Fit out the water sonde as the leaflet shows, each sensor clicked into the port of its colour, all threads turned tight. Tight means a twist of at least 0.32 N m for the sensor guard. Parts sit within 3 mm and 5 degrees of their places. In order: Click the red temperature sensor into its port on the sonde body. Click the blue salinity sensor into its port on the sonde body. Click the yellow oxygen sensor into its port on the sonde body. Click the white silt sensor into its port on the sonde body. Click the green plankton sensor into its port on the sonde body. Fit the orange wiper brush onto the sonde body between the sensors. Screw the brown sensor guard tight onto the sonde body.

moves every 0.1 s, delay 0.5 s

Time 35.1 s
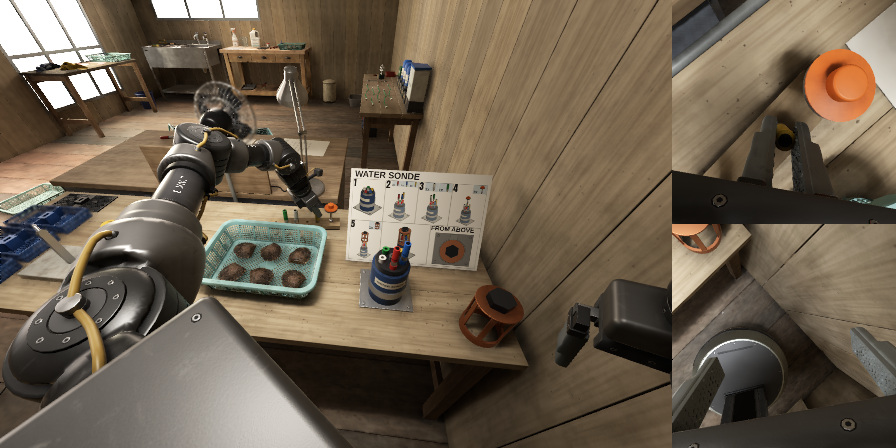C541 R579570268530595500578475443110e580467218 L486644429533592520553500415014e434554365 E540541

L502451477500493500500
L511456471500492500500
L520462467499491500500
L529469465499490500500e503481498
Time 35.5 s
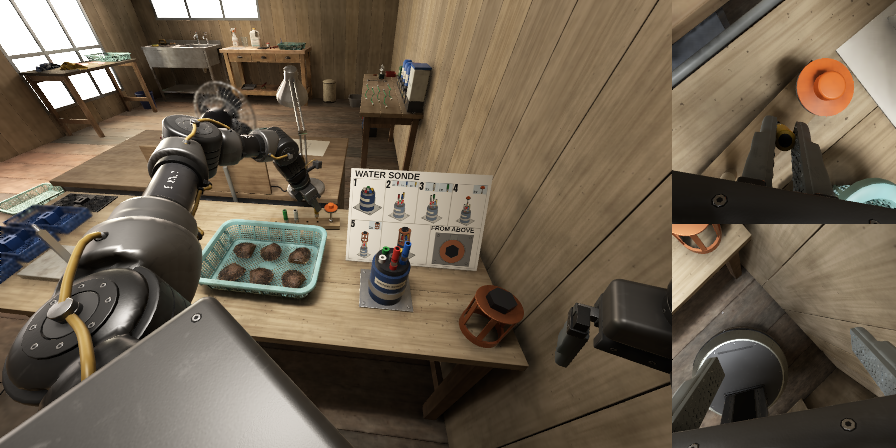C541 R579570268530595500578475443110e580467218 L485631428533592521554500416014e429547363 E540541

L534475464499489501500
L538480464500489501500
L540483464500489500500
L541486465499489500500
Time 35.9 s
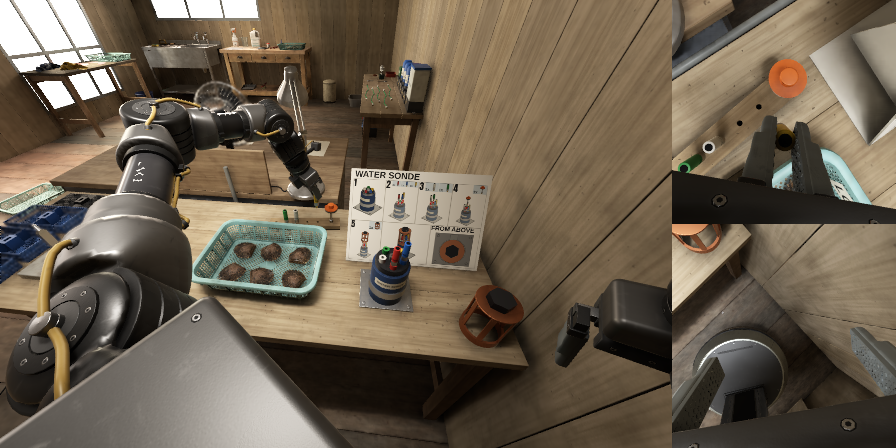C541 R579570268530595500578475443110e580467218 L491611415530592525565500424014e422540360 E540541

L541488465499488500500
L542490464500488500500e546480503
L542491463500489500500e549475499
L540492463500489500500e552472495
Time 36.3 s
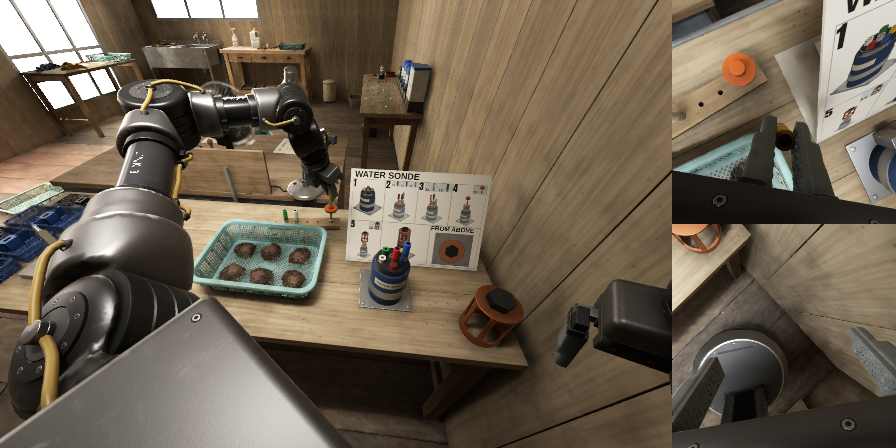C541 R579570268530595500578475443110e580467218 L504604402526592530575500434014e429533361 E540541

L539492461500490500500e554470490
L537493460499491500500e553472486
L536494459499492500500e552476484
L530495462500493500500e546477481
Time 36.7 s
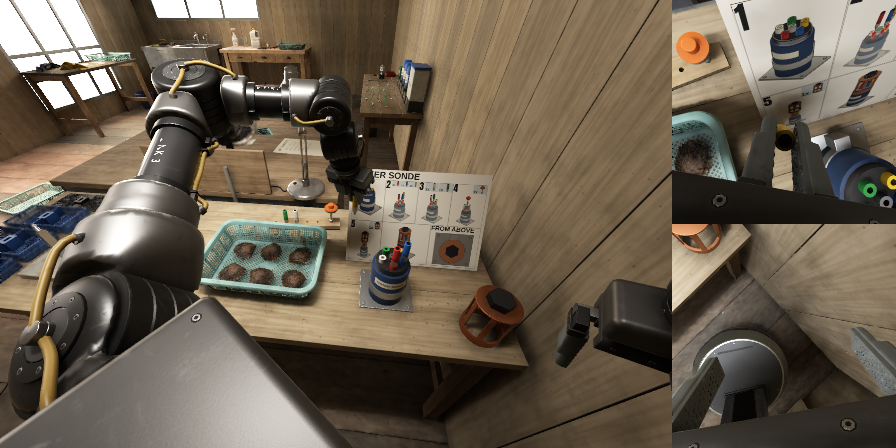C541 R579570268530595500578475443110e580467218 L521599387521592533585500447014e448525362 E540541

L523498467500495500500e538482482
L514504477500497500500e525492489
L507510487
L502516495
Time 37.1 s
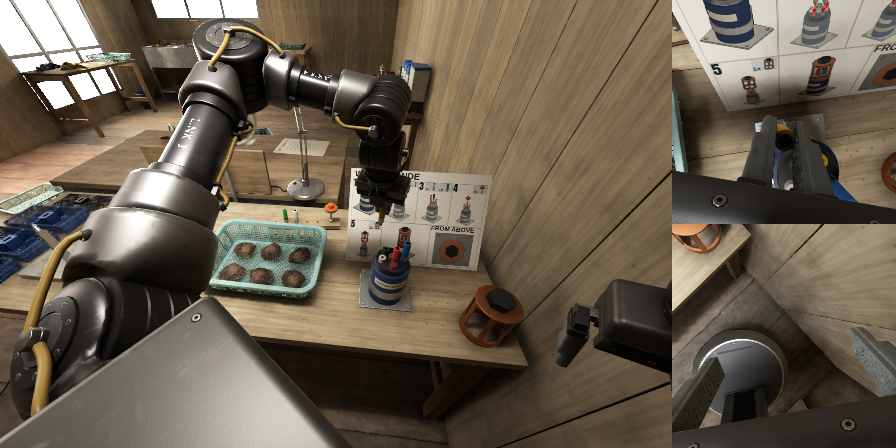C541 R579570268530595500578475443110e580467218 L537597371516592536591500458014e470513357 E540541

L500518499
L500513500
hold
hold
